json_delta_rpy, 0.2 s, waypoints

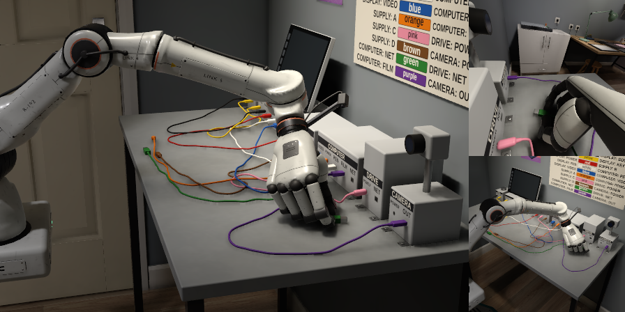R 735 -367 796, 36 -20 -91, -53 -85 -2, 0, tips 25 52 153, 30 81 156, 9 62 94, -14 58 84, -30 58 76. Base. Camera 268 -1483 1327, 23 92 -31, 97 -24 -1

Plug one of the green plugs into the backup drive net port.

{"arm": {"position": {"x": -0.8, "y": -0.1, "z": 11.7}, "rotation": {"roll": 0.2, "pitch": -0.1, "yaw": 2.0}, "thumb": {"thumb_x": 1.8, "thumb_y": 18.6, "thumb_z": -8.9}, "index": {"index_x": -0.8, "index_y": -17.5, "index_z": -10.3}, "middle": {"middle_x": 0.0, "middle_y": 0.5, "middle_z": -4.0}, "ring": {"ring_x": -0.1, "ring_y": 0.7, "ring_z": -2.7}, "little": {"little_x": 0.0, "little_y": 1.0, "little_z": -3.0}}}
